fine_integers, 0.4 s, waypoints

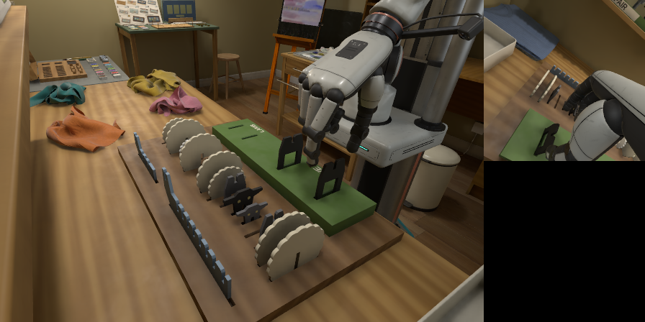R 529 280 154, 0 1 -100, 100 0 0, 51, tips 21 17 177, 21 115 178, 9 62 105, -14 57 94, -31 56 84. Camera 912 583 405, -45 -72 -52, -86 52 3
52949,28013,15416,-22177,-22140,-126,5086,2080,1652,17683,2088,11548,17829,886,6190,10540,-1391,5699,9381,-3055,5618,8390

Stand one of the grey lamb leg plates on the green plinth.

60072,29284,16209,-22119,-22214,-66,5093,2090,1605,17683,2092,11628,17828,889,6195,10483,-1393,5707,9366,-3032,5521,8504
